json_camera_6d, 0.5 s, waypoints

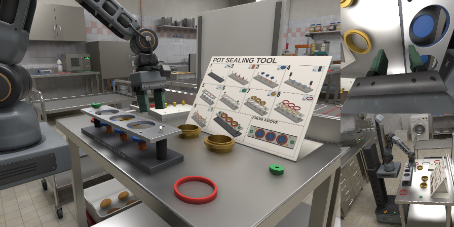R -53 -21 696, 13 99 11, -73 17 -67, 49. Base. Camera 273, -1 -97 -24
{"arm": {"position": [-0.053, -0.021, 0.696], "rotation": [0.676, -0.008, -0.737, -0.725, 0.168, -0.668], "gripper": 0.049}, "base": [0.000, 0.000, 0.000]}

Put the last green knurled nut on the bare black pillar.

{"arm": {"position": [0.110, 0.028, 0.600], "rotation": [0.837, -0.214, -0.503, -0.462, 0.215, -0.861], "gripper": 0.049}, "base": [0.000, 0.000, 0.000]}
